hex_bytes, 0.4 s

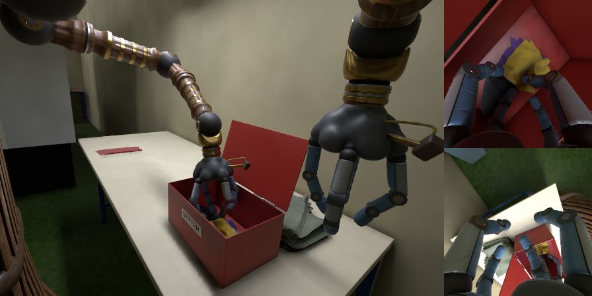R 217 199 346, 0 100 0, -82 0 58, 33, tips 0 -35 179, 58 0 179, 0 17 179, -57 0 179. L 9 405 645, 15 97 -21, 57 -26 -78, 27, tips 0 27 179, 52 0 179, 0 -20 179, -53 0 179. Base. Camera 496, 2 28 96, 100 -6 0

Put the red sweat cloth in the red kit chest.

800800800800800800D558008008008008008008008008008008008007F881A7838297F87FCDBF800800800800800800800800800800800800800800800
